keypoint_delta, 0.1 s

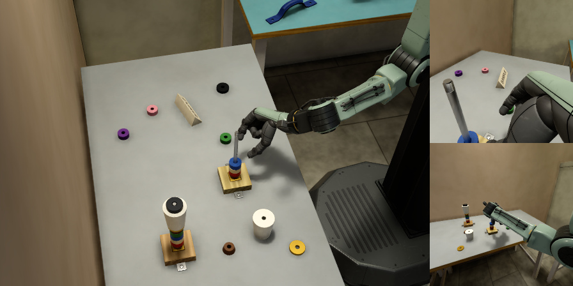R 100 1317 1094, -53 82 -22, -38 0 92, 31, tips 20 22 149, 20 90 150, 8 52 89, -13 48 80. Camera 2228, 1 77 64, 100 -1 0

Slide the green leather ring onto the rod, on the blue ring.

R482516549505500495502500484t500499500i499499499m500500499r500500499
